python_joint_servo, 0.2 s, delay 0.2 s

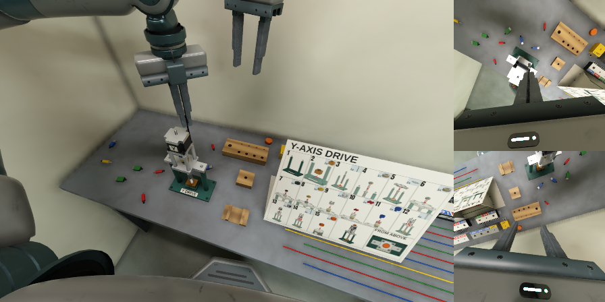R joints 131 3 -120 71 -42 83 89, 625 32 1188, -1 0 -100, 57 82 0, 60. L joints 117 41 -93 123 -65 91 -68, 458 171 1108, 0 0 -100, 51 -86 0, 3. Torso joints 677. Base. Head 9 50. Camera 132 13 1398, 63 10 -77, 15 -99 0
right.servo_j([2.289, 0.045, -2.092, 1.234, -0.731, 1.455, 1.547])
right.gripper.move(0.060)
left.servo_j([2.045, 0.721, -1.624, 2.155, -1.132, 1.596, -1.181])
left.gripper.move(0.003)
torso.move(0.677)
base.move(0.000, 0.000, 0.000)
head.move(0.151, 0.872)

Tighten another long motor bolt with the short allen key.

left.servo_j([2.168, 0.714, -1.779, 2.157, -1.090, 1.492, -0.187])
left.gripper.move(0.000)
head.move(0.151, 0.870)
